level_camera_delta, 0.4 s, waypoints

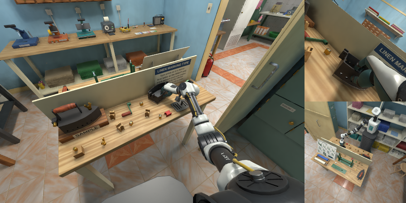R 87 560 619, -32 91 27, -69 -42 59, 0, tips 15 41 124, 23 56 126, 7 56 125, -10 40 64, -21 39 58. Base. Head -20 43. Camera 618, 1 71 70, 100 -1 0

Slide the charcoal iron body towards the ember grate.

R499500493500502500500t504529486i497485493m499486492r500500495l501500497 B500500500
